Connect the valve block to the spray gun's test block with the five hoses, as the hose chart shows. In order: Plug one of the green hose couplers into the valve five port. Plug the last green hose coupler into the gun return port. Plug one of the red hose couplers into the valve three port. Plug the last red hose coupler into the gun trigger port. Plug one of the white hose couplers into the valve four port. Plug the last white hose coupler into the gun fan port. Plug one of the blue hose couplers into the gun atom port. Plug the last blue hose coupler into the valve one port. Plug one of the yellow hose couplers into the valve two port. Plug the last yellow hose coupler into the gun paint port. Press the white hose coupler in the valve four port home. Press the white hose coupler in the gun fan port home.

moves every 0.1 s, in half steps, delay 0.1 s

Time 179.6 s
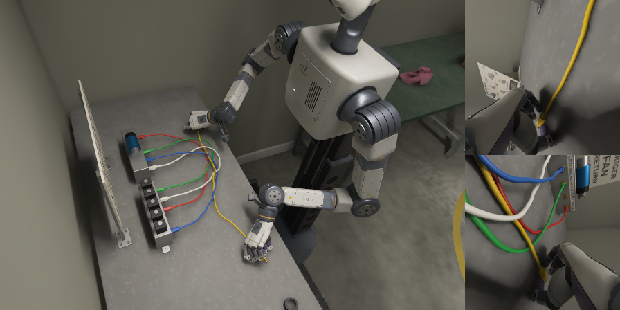C550 R485759504482578559405500470014t518527607i517567608m507543574r490540566l479539560e548704558 L552759353538579452578500562014t517474606i517433608m506456574r490460566l479461560e636723393

L500504500
Rt500504500i501495500 Lt500495500i500505500
hold
Ri501495500
Rt500502500i500495500 Li500505500
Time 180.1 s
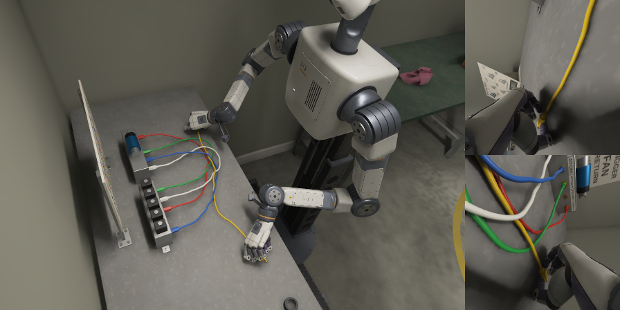C550 R485759504482578559405500470008t518530607i518563608m507543574r490540566l479539560e548704558 L552759353537580452578501562008t517469606i518436608m506457574r490460566l479461560e636723393

Rt500502500i500495500 Lt500499500
Rt500502500i500495500 Lt500498500i500505500
Rt500499499i500499499 Lt500497500i500505500
Rt501506496i502493496m500500499r500500499l500500499 Lt500497500
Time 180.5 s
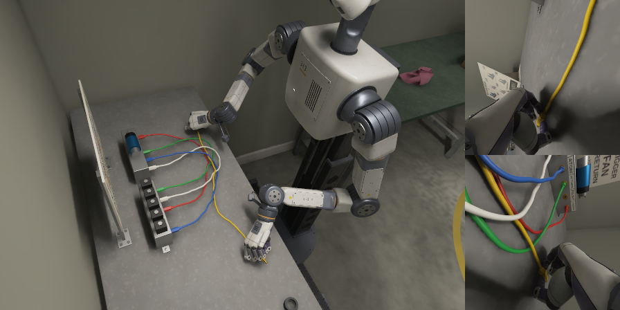C550 R485759504482578559405500470005t517531607i518560608m507543574r490540566l479539560e548704558 L552759353537580452578501562005t517468606i518439608m506457574r490460566l479461560e636723393

Rt502514493i503487492m500500497r500500497l501500497 Lt501498499i501503499
Rt502514493 Lt502490495i502510495m500500498r500500497l500500498
Rt501509496i501491496m500500497r500500497l501501497 Lt502484490i503516489m501500497l501500497
Rt500509496i499491496m500500497r500500497l501501497 Lt502483490i503517489r500500497
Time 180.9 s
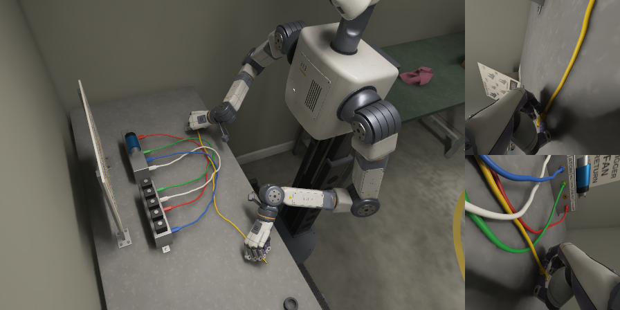C550 R485759504481578559405500470002t518533605i522558607m507543571r490540563l479539557e548704558 L552759353537580452578501562003t518466606i518440607m506457573r490460565l478461559e636723393

R501502498t501511495i499489494m500500497 Lt502482490i503518489m500500497r500500497l501499497
R500494500t501510495i501489494m500500497r500500497l500500498 L501496503501500498500i501518490m500500497r500500497
R500482500t500507496i501492496m500500497r500501497l500500498 L501486503m500500497l500500498
R499468502m500500497l500500498e489488507 L500470500t502484491i502516491m500500497r500500497l500500498
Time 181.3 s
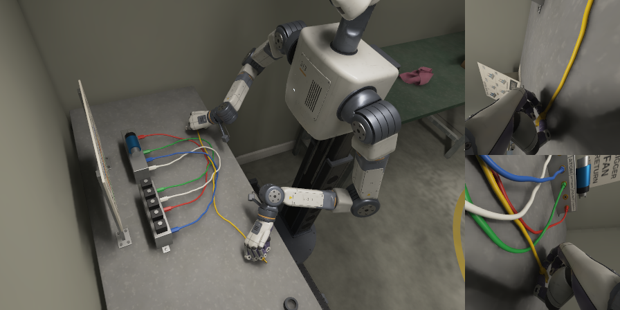C550 R485758504482578559405501470002t519534606i520558607m507544567r490540560l479540554e548704559 L552759353538580453578500562002t518465606i520441607m506456569r490460561l479460555e636723393

R500462500m500500497r500501497l500501498e486488508 L500462500t502488494i501512494m500500497l500500498
R498472499 L500472500t501493496i500507496m500500497r500499497l500499498
Rm500501498r500501498l500501499 Lm500500497l500499498
R499498502 Lr500499498l500499498
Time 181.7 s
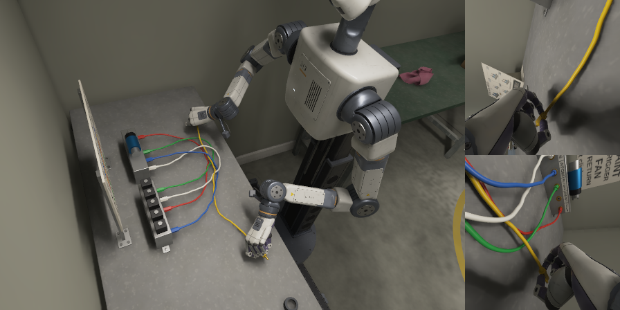C550 R485752504482578559405500470002t519534606i518558607m507544564r490541557l479541552e546702560 L552753353538580453578500562002t518466606i520441607m506456565r490459558l479459553e635724393

Lm500499498r499499499
Rm500501499r499502499l500501499
R498498499 L497496498
R489490491497494498500 L483486497503508502500i501507497r500498499
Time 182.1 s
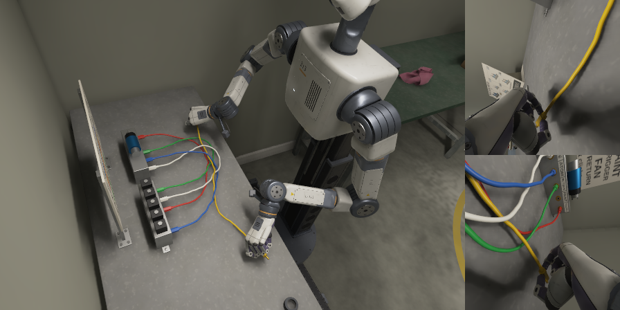C550 R485752504482578559405501470003t519534606i518558607m507545563r490542556l478542551e546702560 L552753353538579453578500563003t518466606i519441607m506456563r490458557l478459551e635724393

R479482485492484498500 L468476495507516504500
R473480483487476494500 L460472497513524506500
R473480483485470491500 L456472499517530506500
R474478482486468489500t500508496i502491496 L457474502519532507500e492492455
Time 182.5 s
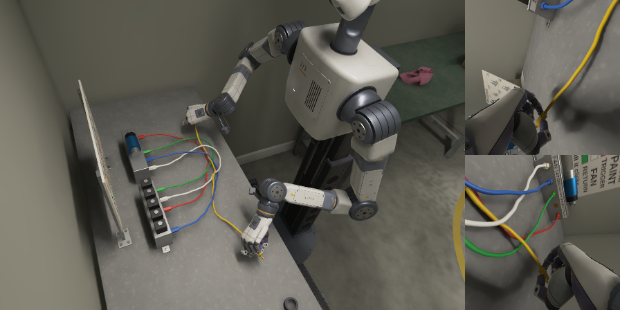C550 R480749501477582552409501458003t519534606i518558607m507545562r490543556l478542551e542696564 L545749352530583454585498552003t518466606i519441607m506455563r490457556l478459551e632724388

R474480482484468488500t500510495i502489495 L456478506519532507500e490492454
R474482482484468488500t500512493i502487493 L458480507520532505500t501490494i501509495
R475484483485468486500t501514492i503486491 L458482512521534504500t501491495i501508496
R476484481485468486500t501516491i501484490 L458484514521534504500
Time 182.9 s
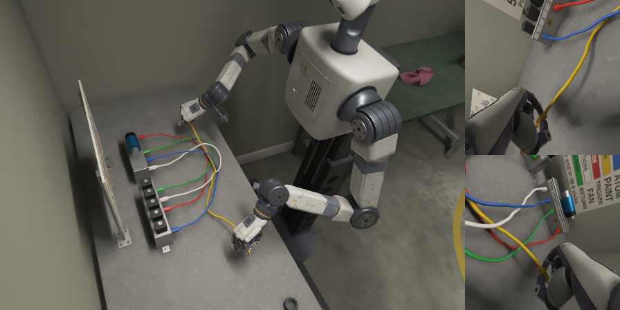C550 R475745496474589537421503438002t518534606i524557608m507545562r490543556l478542551e537686570 L536744354516590460595496530003t518466606i518441607m506455563r490457556l478459551e629722378

R475484480488468486500t503517490i498484489 L460486516520534503500
R475486480489468487500 L462488517518532501500t500489494i502510495
R475488480492468486500 L461490518517534499500t500487493i502512494
R475490480494466487500t501517490 L460492520515536498500t500488494i502510495
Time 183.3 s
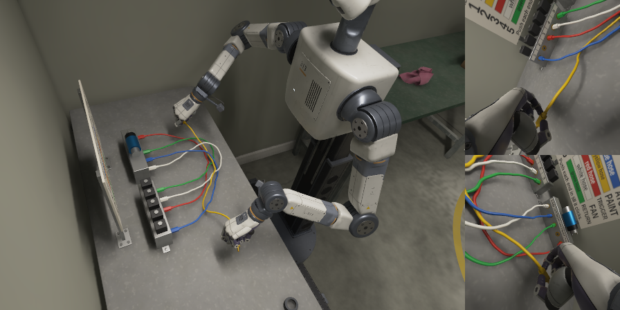C550 R469742491477594524440506420002t519534606i518557607m507545562r490543556l478542551e531678571 L526741358506595471600494503003t518466606i518442607m506455563r490457556l478459551e624720371

R473490479494464487500 L460492520514536497500t500491495i501508496m500499499l500499499
R474490477495464490500 L459492522512536496500t500492496i501507497
R474492477498466492500 L459494522509536496500t501491495i502508496
R475494475500464496500 L459496524507538497500t500492496i501507497
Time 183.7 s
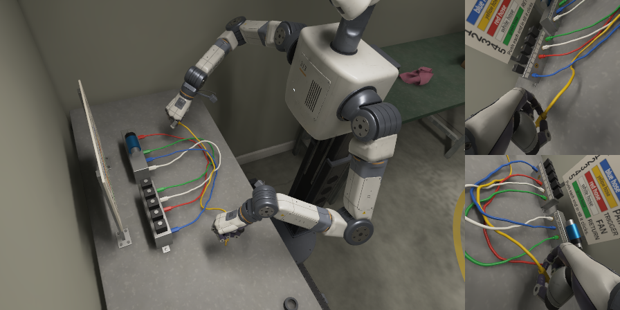C550 R465741486479596516460507409002t519534606i518557607m507545562r490543556l478542551e525676569 L518740362503597477598492480003t518466606i518442607m506455562r490457556l478458550e616718363

R475496475501464498500 L459498524504538498500t501490494i502509495
R475496475502462501500 L458498526501538498500t501488493i502511494m500500501
R475498475502464501500 L460498527497538501500t501486492i502512493
R476500474501464505500 L460500527496538502500t502484491i503514492
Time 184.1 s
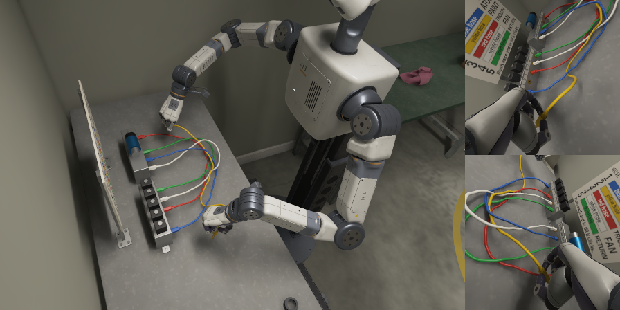C550 R459740481476596511488509401002t519534606i518557607m507545562r490543556l478542551e519678564 L509740368498597478587491451003t518466606i518442607m506454563r490457556l478458550e606715359

R476502474502464508500 L460502527495538504500t502482490i503516491
R475506475501464510500 L460504527492536505500t502481489i504516490
R476508478500466512500 L461506525490536508500t502480488i504518489
R476510478500466516500t500515491i503485490 L461508525491536511500
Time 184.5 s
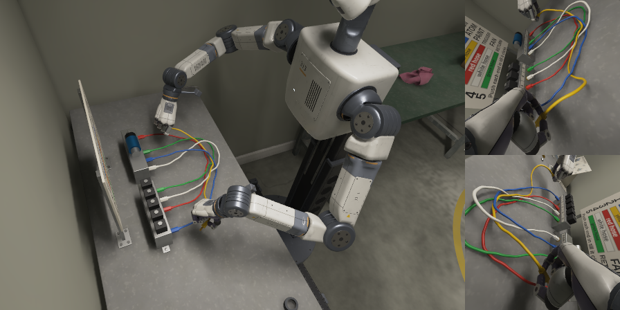C550 R453741475467594505513509401002t519534606i518557607m507545562r490543556l478542551e515681558 L500740373488596474571490430003t518466606i518442607m506454563r490457556l478458550e598713358

R476510478499466518500t499511494i502489493 L461508525490534513500
R479514478497466517500t499506497i502492496m500500499r500501499 L461510525490534513500
R476516481496468518500t499507496i502491495 L460514523491534515500
R476520481494470517500t499506497i502492496 L459516522490532517500
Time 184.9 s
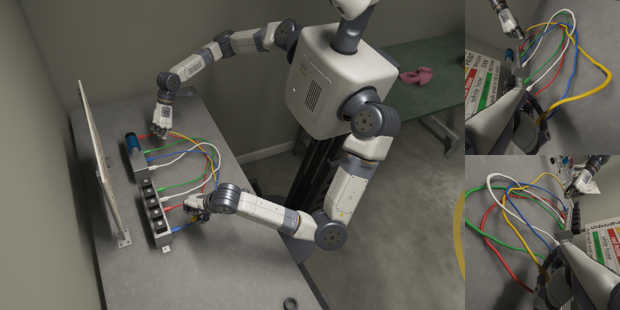C550 R449743471457590495533510406003t519534606i519558607m507545562r490543555l478542551e513684553 L492742378475593472555490417003t518466606i518442607m506454563r490457556l478458550e592712358

R475520483494474517500m500500501 L457520521491528518500
R474524484492482516500 L455524517492518516500
R474526484492490516500 L457530509492508516500
R478526486494498513500 L465528504494502513500
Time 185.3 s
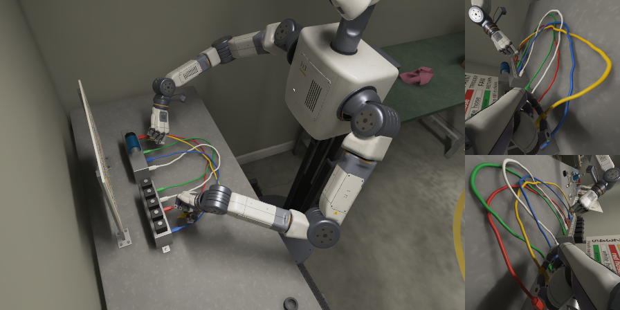C550 R443747467448584483546511412003t518534606i519558608m507545562r490544555l478542550e513689548 L482747381460587472541490410003t518466606i518442607m506454563r490457556l478458550e588712360

R482520491497500510500 L476524497498500508500
R489510495 L486512496t502482490i503516491
R497504498t500509496i501490496r500500501 Lt501487493i502512494m500500499r500500499
Lt501491496i502509496
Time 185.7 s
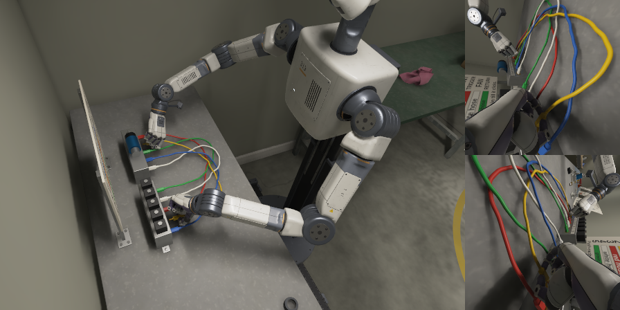C550 R440751465444580481546511412003t518534606i519558608m507545563r490544555l478542550e513691546 L478750381455584470541490410003t518466606i518442608m506454563r490457556l478458550e586712361

hold
hold
R497500498501502498500 L498500499500500496500t501490495
R492498493501504494500 L496500500505500489500
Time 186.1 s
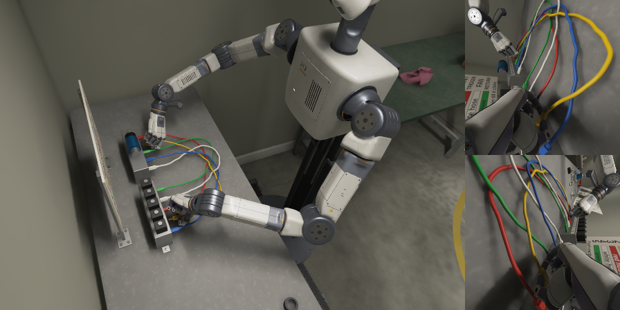C550 R440751465444580481546511412003t518533607i519557608m507545563r490544556l478542551e513691546 L478750381456584470541490410003t518466607i520442608m506454562r490457555l478458550e586712361

R489496491 L494500499506500487500
R489498491 L492500498
R491502495501500498500 L493500496t501489494i500510494m500500501r500500501
R493500496 L492500498t501490495i500509495
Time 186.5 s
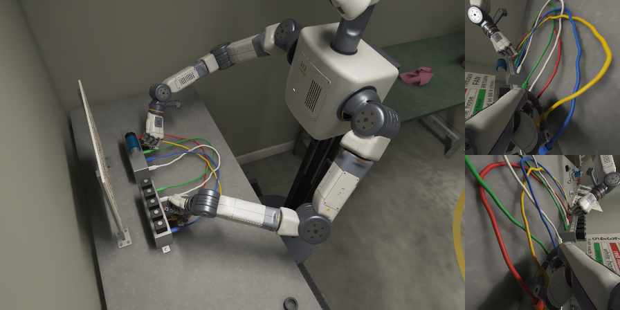C550 R438750463446582482545510411003t518533607i519557608m507545563r490544556l478542551e511691543 L477751381461588473541490409003t517466607i519442608m506454562r490457555l478458550e583710361

R490498497t500512494i501488493 L490500497t501488494i501511494
R489500495498502499500t500511494i501489494r500500499 L489500495502498501500t501490495i502509495
R487502494495502497500t501512493i502488493 L490500494505500503500e498502508
R486500496492500498500t501514492i503486492 L488500493506500506500t501489495i502510495
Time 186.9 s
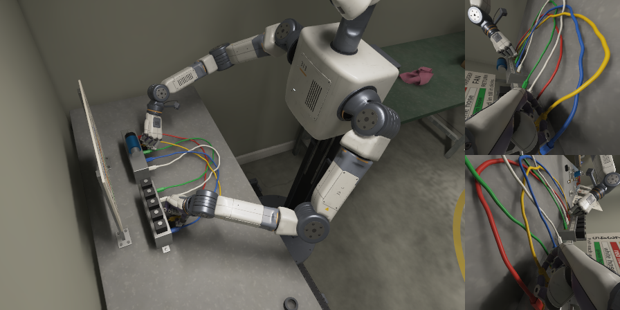C550 R437750463447583482544509411003t518533607i518557608m507545563r490543556l478542551e510691542 L475750380461588473541491409003t517466607i518442608m506454563r490457556l478458550e581710362

R484500495499500502500t501516492i503485491 L486502492499500502500t501487493i502512494
R482502496513502506500t501518490i504483489 L485504491487500494500t501485492i502514493l500501501
R480502495511502505500t501520489i504482488 L485502491489500495500t501483490i503515491
R480502495496502500500t501520488i504481487 L485502491503498502500t501481489i503517490
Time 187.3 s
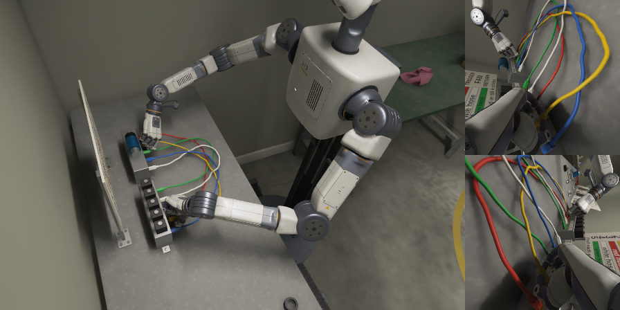C550 R436750463446582484545512411003t519534606i519557608m507545563r490543555l478542550e509691541 L474750380461587471540488409003t518466606i520442608m506454563r490457556l478458551e579709363

R484502495490502497500 L493504496510498503500t502479488i502518488
R490502497498502499500 L495502497502498501500
R492502498 L494502499
hold
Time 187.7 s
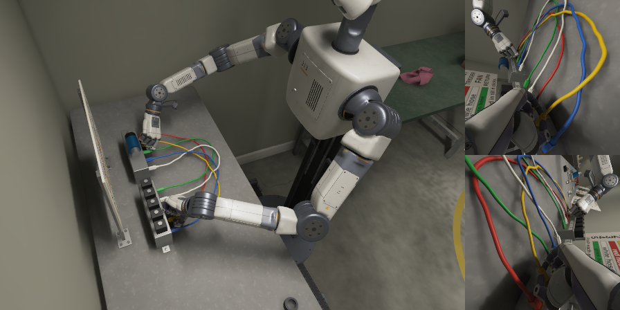C550 R436750462447583482546510412003t519534606i519557608m507545563r490543555l478542550e510691541 L474750380460587473541490409003t517466607i519442608m506454563r490457556l478459551e581710362

R492502498 L495502497498498499500
hold
hold
Rt501515492i503486492 Lt502485492i503514492
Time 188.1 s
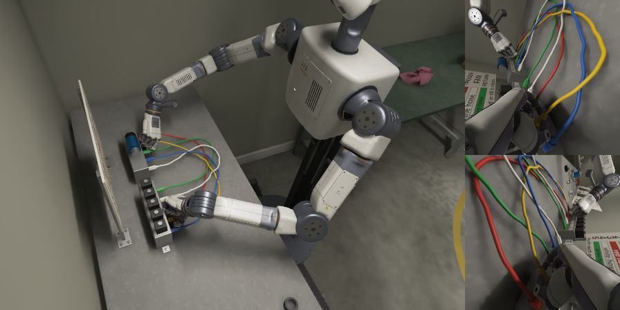C550 R436750462447583482546510412003t519534606i519557608m507545563r490543555l478542550e510691541 L474750380460587473540490409003t517466607i519442608m506454563r490457556l478459551e581710362

Rt500505498i501495498 Lt501495498i501504498
R492502498t500499500i500501500 Lt500501500i500499500
Rt500496501i500503500 Lt500504501i500497500
Rt500495501i499505500 Lt500504501i500495500
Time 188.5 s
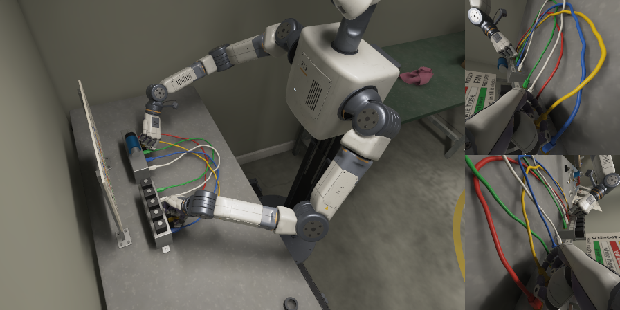C550 R436750462446582482545510411004t519532607i519558608m507545563r490543555l478542550e510691541 L474750379460587472541490409005t517468607i519441608m506454563r490457556l478459551e581710362

hold
Rt500495500 Lt500503500
R492504498500502500500i499506501 L496506500t500503499i499495501
Rt500494499
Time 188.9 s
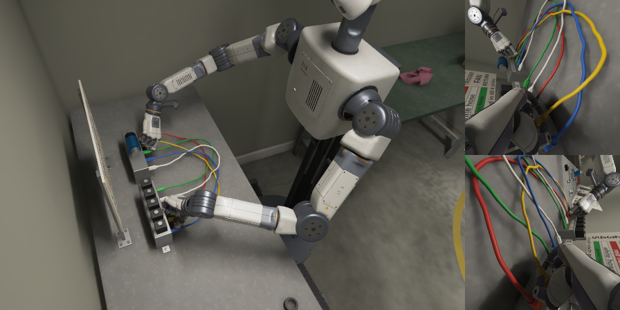C550 R436750462446582482545510411005t519531606i519558607m507545563r490543555l478542550e510691541 L474750379460587472541490409007t517470607i519440607m506454563r490457556l478459551e580710362

Rt500494500i499507501
R496504500500502500500t500493501i498508502e497494505 L499506502500500500500t501503500i498494502
R510506506502506501500t500493501i498509503 L511508509496500502500
R524508510503508499500t501493502i498509503 L521510515494498506500i498493502
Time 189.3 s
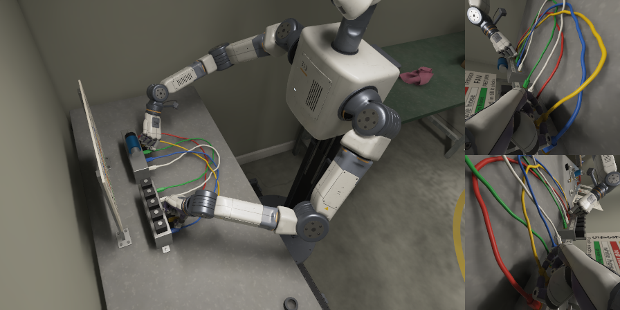C550 R437750463445582484544511411009t517530605i518561607m507545563r490543555l478542550e510690543 L475750380459587471541489409010t516471606i518438608m506454563r490457556l478459551e582711362

R523510509 L519508514495498504500t502502501
Rt501499501 Lt501499501
R503504499500500500500t501504499 Lt500498501
Rt501505499i500502501 Lt500497500i500498501
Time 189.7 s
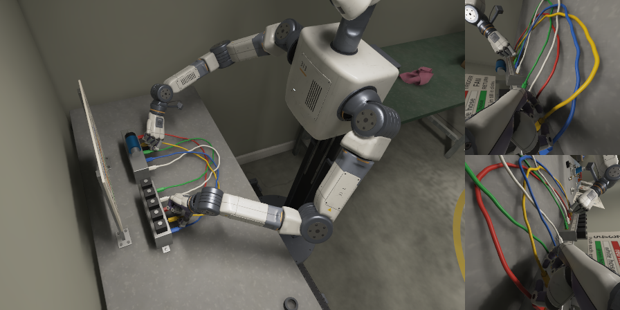C550 R439750464445582485542512410014t519526606i517565609m507545563r490543555l478542550e511690545 L477750381458585469542488410011t518471607i517436608m506454563r490457556l478459551e585712362

Rt501505499
Rt500504500i500501501 Li500499501
R502504497t500502500 L502504501
R503504495t498503501i501495500m500498512r500497511l501497509 L502504497t500496500i501505500m500502511r500503510l501502509
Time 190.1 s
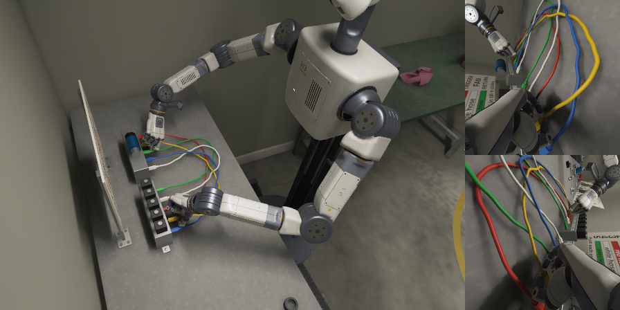C550 R439750464445582485541512410009t519531606i517564609m507545563r490543555l478542550e511690545 L477750381458585469542488410009t518470607i517436609m506454563r490457556l478459551e585712362

Ri501494499 Li501506499
Rt499503500i501494499r500498509 L501502498i501506499
Ri501494499 Lt500498499i501506499
Rt500499500i501495500 L500500500t500498500i501505500m500500501
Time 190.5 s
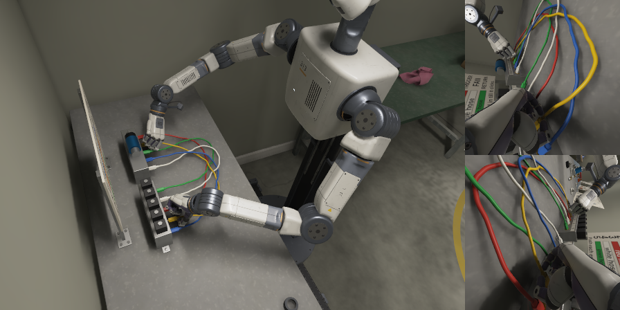C550 R440750463445582485542512410002t518533607i518558608m507543574r490540566l479539559e511690545 L478751381458585469542488410002t518466607i519442608m506457574r490460566l478461560e585712362

Rt500497500i501495500 Lt500503500i501505500
Ri500497500 Li500505500
R500502500t500506498i501495497m500500499r500500499 Lt500496497i500505497l501500499
Rt501515493i502489492m500500497r500500497l500500498 Lt501487494i502510493m500500497r500500497l501500497
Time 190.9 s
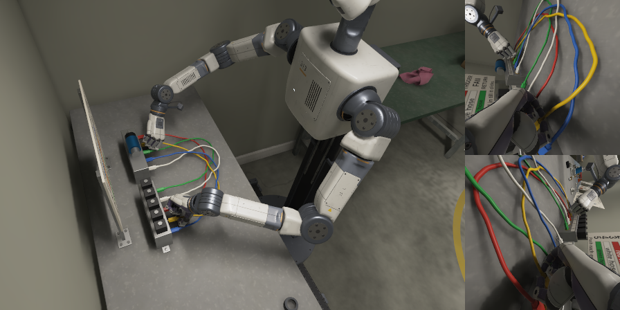C550 R440751463445582485542512410002t518531606i519554608m507543574r490540566l479539559e511690545 L478751381458585469542488410001t518468606i519447608m506457574r490460566l479461560e585712362

Rt502521489i504485488l501500497 Lt501486494
Rt502519489i503484489m500500497r500500497 Li502510494m500500497r500500497
R497498501498500499500t502519489i503484489m500500497r500500497l501501497 L495498501502500501500t501488495m500500497r500500497l500500498
R492496502497500498500m500500497 L490498501505500503500m500500497l500500498
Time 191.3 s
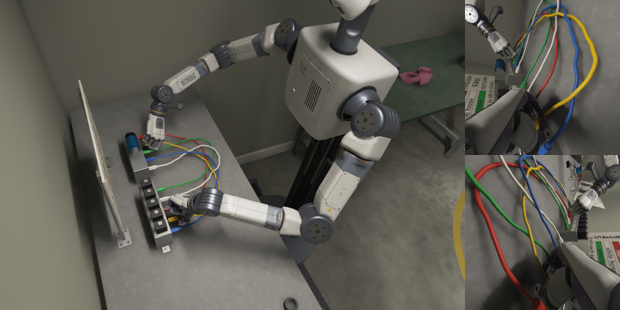C550 R439751463445583485542511410000t519536605i519553606m507543571r490540562l479539556e511690545 L478751381458585469541488410000t518465606i519447608m507457570r490460563l479461557e585712362

R487496499494500499500m500500497r500500497l500500498 L486498496507500504500t501487494i502511493m500500497r500500497l501500498
R484498495492500498500i504483489m500500497r500500497l500500498 L484498492509500505500t501486492i502513491m500500497r500500497l501499498
R481500493490500497500m500500497l500500498 L482498491509500505500t502484491i503515490m500500497l500499498
R479500492m500500497r500501497l500501498 L479500488t502482490i504517489m500500497r500499497l500500498
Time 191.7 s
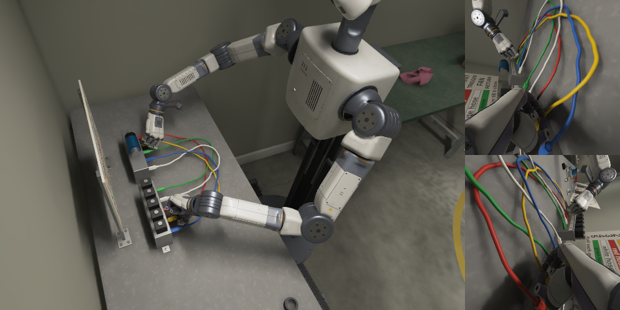C550 R439751463448583481542506409000t519536605i519553606m507544567r490540559l479540553e511691543 L477751381455586474541494409000t518464605i519447607m507456567r490460559l479460554e585712362

R476498493504502505500 L478500486494500499500t502481489i504518487m500500497l500500498
R475498492515502509500m500501497l500501498 L477500488483500494500i504518488m500499498l500499498
R475498492522500511500 L477500488477498491500m500499498r499499499
R475500492516500508500r500501499l500501499 L477500488484498492500t502481490m500499499
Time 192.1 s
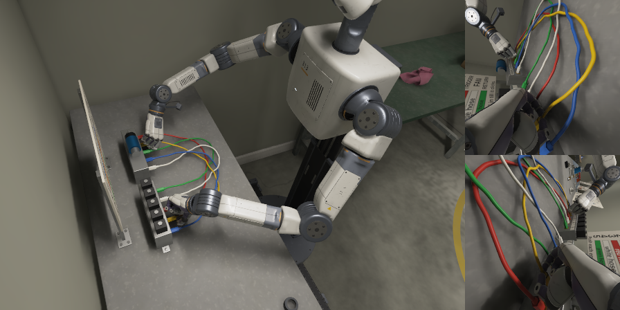C550 R438751463444582488542515410000t519536605i519553606m507544563r490541557l478541551e510690543 L476751381458585467541485410000t518464605i519447607m507456564r490459557l479459552e582711363

R476500493499502502500 L480502490503500499500
R483500494486502496500 L486502492515500507500r500499499
R490498497r499501499 L491500495
R494498499498500499500 L495498497502498501500
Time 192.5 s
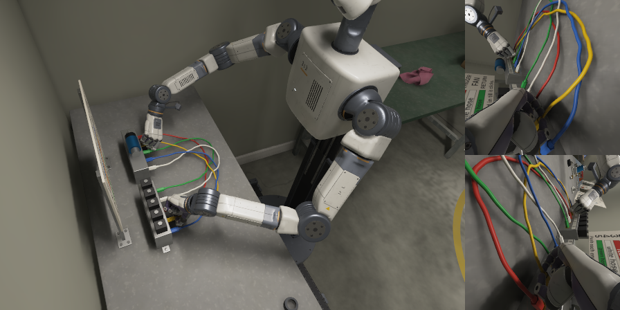C550 R437751463445582485542512410000t519536605i519553606m507545563r490542556l478542551e510690543 L476751381457585470541489410000t518464605i519447607m507455563r490458556l478459551e583711362

R494498499
hold
hold
R498498499 L497500498t502482490i504517488r500499500
R500498500t500512494i502490494m500500503r500499502l500499501 L498500499t501488494i502510493m500500503r500501502l500500501
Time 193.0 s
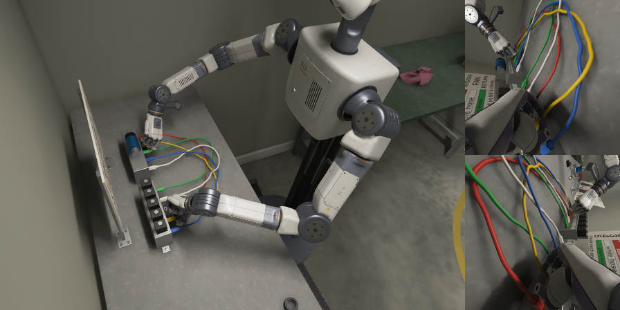C550 R437751463445582486542512410000t519536605i519553607m507545563r490543556l478542551e510690543 L476751381458585469542488410000t518464605i519447607m507455563r490458556l478459551e583711362

Rt499503499i500501499m499498507r500498507l500499503 Lt500497499i500499498m500502505r500502506l501502506
Rt499497501i499507501m499498508r500498506l500499506 Lt500503501i499493500m500500507l500502505
Ri499508501m500499508l501499505 Li498492501m500500506l500501503
Rt499497501i499507501r500500502 L497500501t500504502i499493501m500500502r500500502l500500502
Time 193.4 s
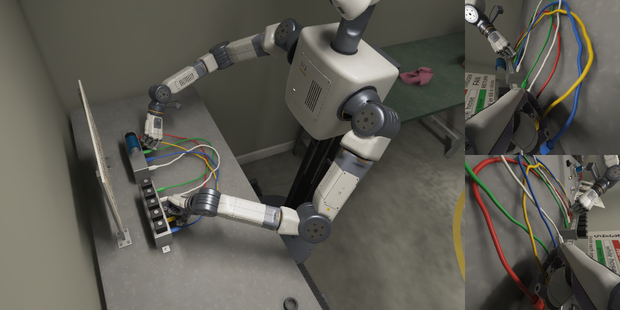C550 R438750463445582486542512410000t518535606i519557607m506542570r490540562l478540555e510690544 L476751380458585469542488410000t518465605i519443607m507456569r490460562l478461556e583711362

Ri499506501r500500502l500500502 Li499494501m500500502r500500502
R501500498t500497500i499508501m500501501l500500502 L498500503t500503501i499493501m499500502r500500502
R501494498i498508501r500500502 L500492504t500502500i499493501r500500502l500500502
R504484498t500496500i498509500r500500502 L500480504t500503500i499491501m500500502r500500502
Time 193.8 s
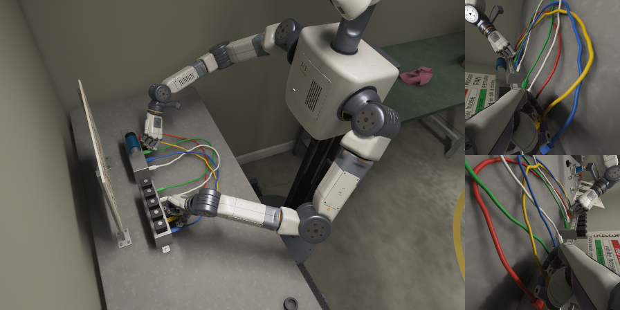C550 R437750464445582485542512410006t517532607i518562607m507543574r490540564l478540558e510690544 L476750380458585469542488410006t518468607i518439607m506456572r490460564l478461558e583711362

R503470499i499507501 L502468504i499492501m500500502r500500502
R505458499t500499500i499503501l501499501 L502458504t499500500i499497501l501500501
R516454489502502501500t500501500i500497501 L503460514i500503500
R531458472503502499500i501495500 L499468528t500499500i501506500
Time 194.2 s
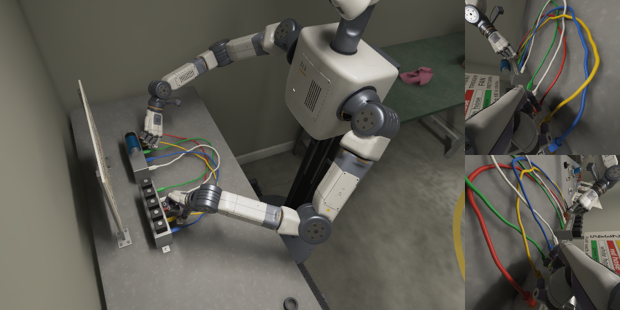C550 R438743463445582486542512410012t517529607i517569608m507543574r490540566l478539559e510687547 L476743381458585469542488410012t517470607i517431609m506456574r490460566l479461559e583710361

R538470448505500499500i501495499 L492478544i501505499
R541482429507500497500e482500472 L480486556499500502500
R540494415507500497500 L474496559
R536504414505500499500 L474504554
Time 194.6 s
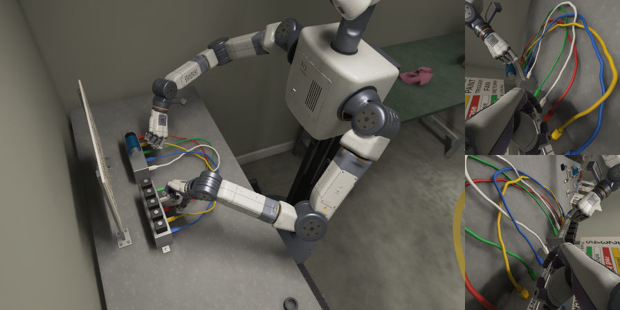C550 R447738452446583489541515410009t517530607i518564608m507543574r490540566l479539560e507687542 L474739391457585469542488410008t518470607i518436608m506456574r490460566l479461560e578710366

R529514422505500499500 L475512545e472496523
R521520435505500499500 L477514538e473490509
R508526456 L482518522e481490505
R501532472 L487522511
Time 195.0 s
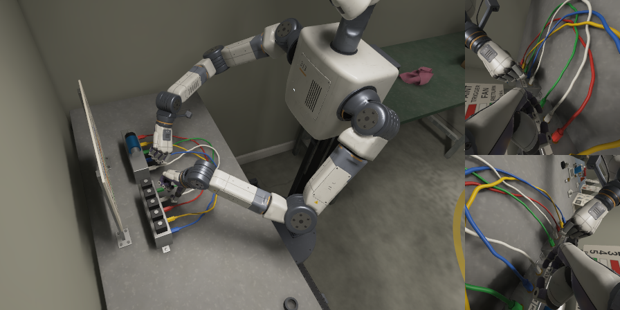C550 R452742436447584493541519411008t517530607i518564608m507543574r490540566l479539560e504691531 L468742400457585469542488410008t518469607i518436608m506456574r490460566l479461560e573709369

R497534486502500501500 L491528504
R500534496 L496532502
R500522500 L502524501
hold
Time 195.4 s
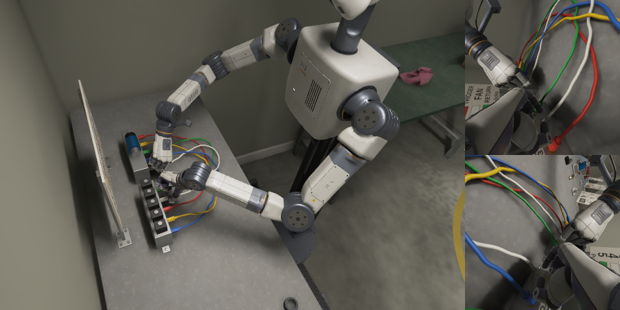C550 R452748434446584494541520411008t517530607i518564608m507543574r490540566l479539560e505693528 L467748400457585469542488410008t518469607i518436608m506456574r490460566l479461560e573710370

R500500500 L500502500
hold
hold
R500510500 L500508500
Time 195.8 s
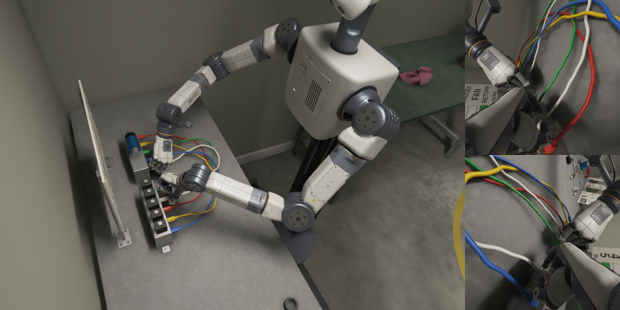C550 R452748434446584493541519411008t517530607i518564608m507543574r490540566l479539560e505693528 L467748401457585469542488410008t518469607i518436608m506456574r490460566l479461560e573710370

R500518500t500502500i500495500 L500518500t500498499i500505500
R500516500 L500516500
Rt500502500i500495500 Lt500498500i500504501
Rt500503500i501495500 Lt500497500i501504500
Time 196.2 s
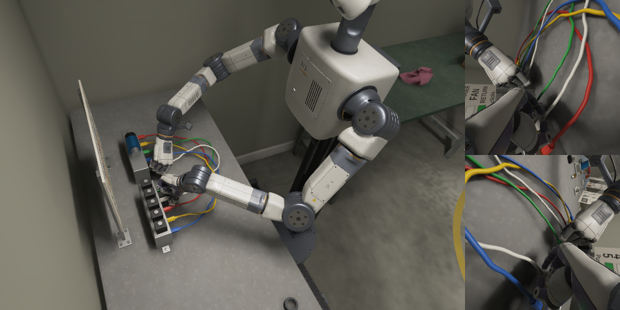C550 R452750434446584493541519411005t517532607i518560608m507543574r490540566l479539560e506694527 L467750400457585469542489410004t518468606i518441608m506456574r490460566l479461560e573710371

Ri501495500 L500504500498500499500i501505500
Rt500503500i501495500 Lt500497500i501505500
Rt500503500i500495500 Lt500502500i500505500
Rt500502498i500497498 Lt500501500i500501500
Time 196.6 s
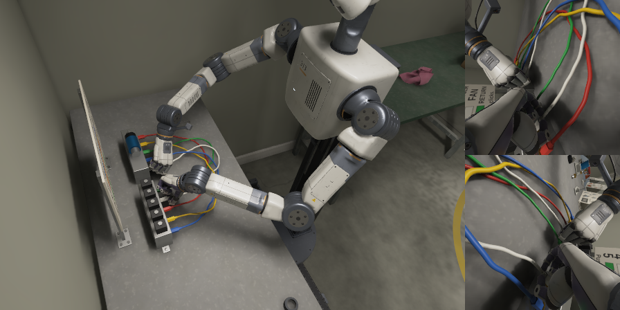C550 R452750434446584493541519411000t518534607i519555608m507543574r490540566l479539560e506694527 L467751401457585469542488410000t517465607i519445608m506456574r490460566l479461560e573710371

Rt501509494i502491494m500500498r500500498l500501498 Lt501492496i501507495m500500499r500500499l500500499
Rt501512493i502488493m500500497r500500497l501500497 Lt502484491i503513490m500500497r500500497l500500497
Rt501510495i502491495m500500497 Lt503479488i504517487
R498500499498500499500m500500497r500500497l501500497 L497498498502500501500m500500497r500500497
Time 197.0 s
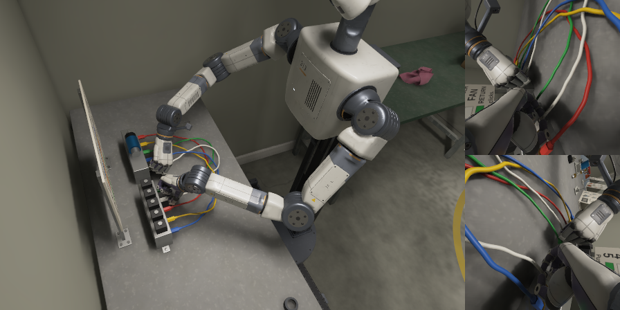C550 R451751434446584493541519411000t518536606i521553607m507544572r490540564l479539557e506694527 L467751400457585469542488410000t518464605i519447607m506456572r490460564l479461558e573710371

R494500499495500497500m500500497r500500497 L495498497503500502500t502485492i503514491m500500497r500500497l501499498
R496500500492500498500i496493496m500500497l500500498 L495498497507500504500t501488494i502512493m500500497l501499498
R496500500492500498500t500511494i496492495m500500497r500501497l500500498 L496498495509500505500t501487493i502513492m500500497r500500497l501499498
R492500498492500498500t501513493i498489493m500500497l500500498 L492498493509500505500t502485492i503515491m500500497r500500497l500500498
